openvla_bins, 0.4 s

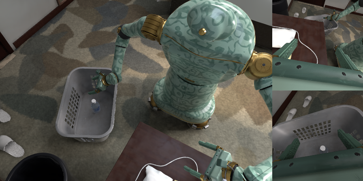R -302 -32 1405, -81 23 53, 11 -84 53, 110. L 229 256 798, -68 -16 72, 60 -68 42, 110. Camera 1551, 1 -53 -85

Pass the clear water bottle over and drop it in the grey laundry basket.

done
